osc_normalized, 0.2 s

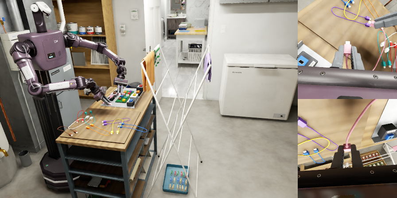R 576 32 132, 41 37 -83, -31 92 25, 15. L 578 194 149, 28 -68 -68, -70 -63 34, 15. Base. Camera 1522 -1137 848, -41 80 -43, 90 44 -4

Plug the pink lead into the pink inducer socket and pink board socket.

[-0.060, 0.014, 0.057, 0.007, -0.115, 0.358, 1.00, -0.031, 0.049, 0.030, 0.093, -0.175, -0.281, 1.00, 0.000, 0.000, 0.000]
